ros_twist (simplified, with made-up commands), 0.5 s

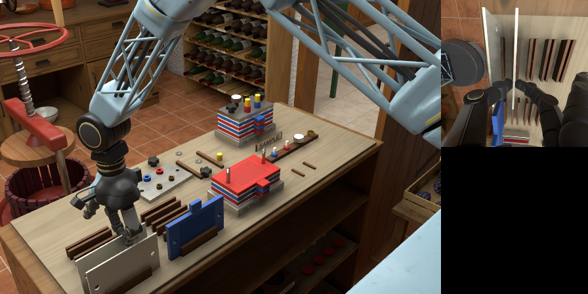R 723 232 122, -5 0 -100, 100 2 -5, 2, tips 0 -15 176, 30 121 160, 0 11 178, -30 123 159. Base. Camera -8 564 810, 65 -56 -51, -66 -75 -1

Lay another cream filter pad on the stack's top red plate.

twist: {linear: {x: -0.001, y: -0.037, z: 0.122}, angular: {x: 0.00, y: -0.15, z: 0.02}}
gripper: {position: 0.000}
thumb: {thumb_x: 0.000, thumb_y: 0.040, thumb_z: -0.020}
index: {index_x: 0.000, index_y: -0.029, index_z: 0.024}
middle: {middle_x: 0.000, middle_y: -0.055, middle_z: -0.034}
ring: {ring_x: 0.000, ring_y: -0.027, ring_z: 0.022}
cmd_vel: {linear: {x: 0.000, y: 0.000}, angular: {z: 0.000}}
